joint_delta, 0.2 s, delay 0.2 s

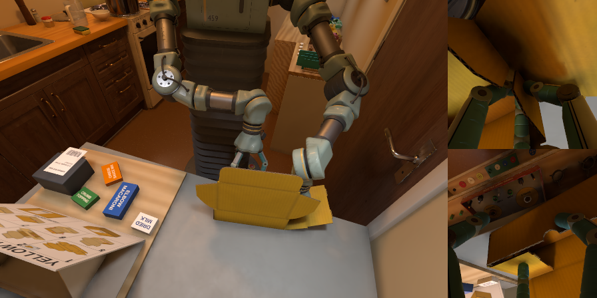R joints 51 -7 -89 81 66 -112 97, 443 122 65, 36 -5 -93, 83 47 30, 97, tips 0 -56 147, 47 28 146, -50 31 146. L joints 53 31 -70 65 -144 89 90, 558 266 27, 3 -1 -100, 8 100 -1, 0, tips 0 9 143, 5 -4 143, -5 -4 142. Torso joints 484. Base. Camera 907 101 649, -69 -8 -72, -14 99 3

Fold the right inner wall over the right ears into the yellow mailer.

R495543598430618649311495t500500500i500502500m509496500 L498487496468507499486512t500484490i479513483m520513483 B500500500
